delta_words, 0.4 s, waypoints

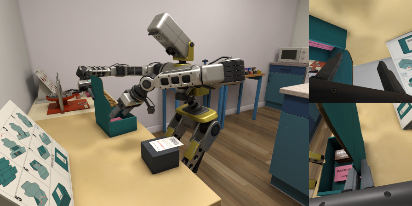R -345 261 982, 49 61 -62, -80 2 -60, 5. L -159 271 729, -66 71 25, -50 -16 -85, 74. Base. Camera 432, 0 29 96, 100 2 0

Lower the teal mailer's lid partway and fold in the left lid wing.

R down 2 tipaway 0 close 5 L left 44 up 10 near 25 tipaway 11 ccw 23 tipleft 3 B500500500
